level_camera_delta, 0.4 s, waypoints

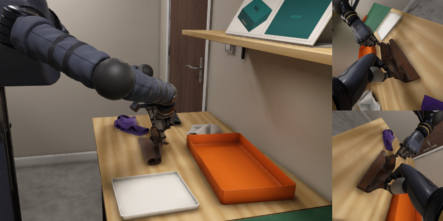R -3 434 1100, 16 99 4, -23 0 97, 0, tips 14 40 125, 16 54 126, 6 45 63, -11 43 56, -22 42 51. L -43 435 1272, 17 99 4, -24 0 97, 0, tips 14 -44 125, 16 -57 126, 7 -45 63, -10 -43 56, -22 -42 51. Base. Camera 520, 1 28 96, 100 -2 0

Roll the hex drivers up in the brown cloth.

R499499499t502513496i502486495m500499500r500500500l500500500 L499498500500500500501t504478491i505524490m500500500r500500500l500500501 B500500500
